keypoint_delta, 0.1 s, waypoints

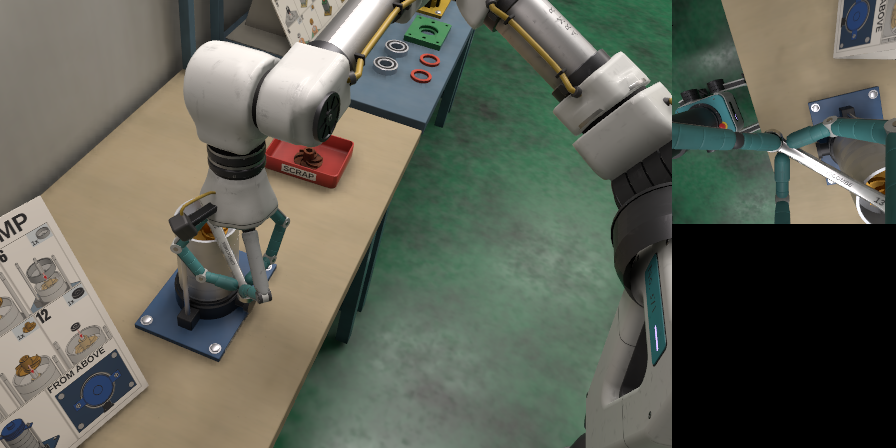R -41 626 467, 5 99 -12, -40 13 91, 10, tips 0 -11 165, 10 4 166, -12 5 166. Base. Camera 1573, 9 71 70, 99 -12 0

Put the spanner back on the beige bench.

R487498497493501506504499490t500499501i497499498m507500497
